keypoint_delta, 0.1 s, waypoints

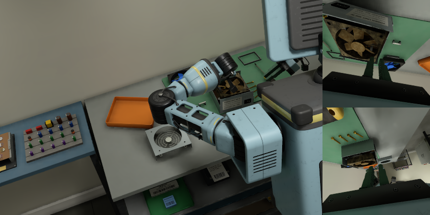R 314 1081 1178, -78 59 -20, 25 -1 -97, 14. L 104 1105 1200, -12 86 49, -97 0 -24, 15. Base. Camera 1235, -9 71 69, 99 13 0

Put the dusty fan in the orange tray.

R499500501501501500501500499 L499529500500500497500501497 B500500500
